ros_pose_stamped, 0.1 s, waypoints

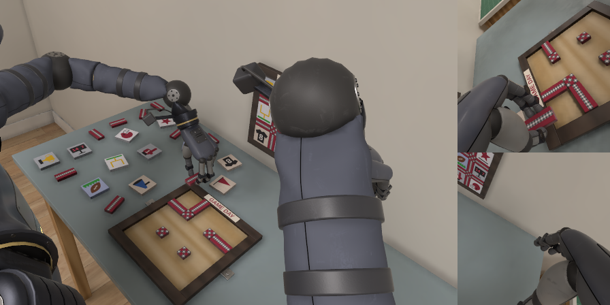R 437 -312 377, 0 0 -100, 100 0 0, 96, tips 15 -12 123, 21 106 124, 4 106 125, -13 107 122, -28 104 102. L 523 112 62, -5 0 -100, -13 99 0, 20, tips 15 -28 124, 24 -63 125, 6 -64 125, -9 -40 60, -21 -40 54. Camera 108 -479 721, 52 59 -62, 78 -62 7
right_pose: {position: {x: 0.4368, y: -0.3123, z: 0.3774}, orientation: {x: -0.707, y: -0.707, z: 0.000, w: 0.000}}
right_gripper: {position: 0.0960}
right_thumb: {thumb_x: 0.0150, thumb_y: -0.0121, thumb_z: 0.1231}
right_index: {index_x: 0.0211, index_y: 0.1057, index_z: 0.1242}
right_middle: {middle_x: 0.0040, middle_y: 0.1063, middle_z: 0.1253}
right_ring: {ring_x: -0.0125, ring_y: 0.1067, ring_z: 0.1216}
right_little: {little_x: -0.0281, little_y: 0.1044, little_z: 0.1022}
left_pose: {position: {x: 0.5226, y: 0.1119, z: 0.0617}, orientation: {x: 0.068, y: -0.997, z: -0.001, w: 0.026}}
left_gripper: {position: 0.0205}
left_thumb: {thumb_x: 0.0150, thumb_y: -0.0281, thumb_z: 0.1244}
left_index: {index_x: 0.0242, index_y: -0.0633, index_z: 0.1252}
left_middle: {middle_x: 0.0060, middle_y: -0.0638, middle_z: 0.1253}
left_ring: {ring_x: -0.0095, ring_y: -0.0403, ring_z: 0.0599}
left_little: {little_x: -0.0212, little_y: -0.0399, little_z: 0.0543}

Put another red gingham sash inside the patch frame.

right_pose: {position: {x: 0.4363, y: -0.3121, z: 0.3776}, orientation: {x: -0.707, y: -0.707, z: 0.000, w: 0.000}}
right_thumb: {thumb_x: 0.0149, thumb_y: -0.0120, thumb_z: 0.1231}
left_pose: {position: {x: 0.4557, y: 0.0118, z: 0.0617}, orientation: {x: 0.067, y: -0.996, z: 0.001, w: 0.052}}
left_gripper: {position: 0.0064}
left_thumb: {thumb_x: 0.0157, thumb_y: -0.0344, thumb_z: 0.1230}
left_index: {index_x: 0.0236, index_y: -0.0598, index_z: 0.1244}
left_middle: {middle_x: 0.0059, middle_y: -0.0620, middle_z: 0.1244}
left_ring: {ring_x: -0.0096, ring_y: -0.0405, ring_z: 0.0598}
left_little: {little_x: -0.0208, little_y: -0.0398, little_z: 0.0542}
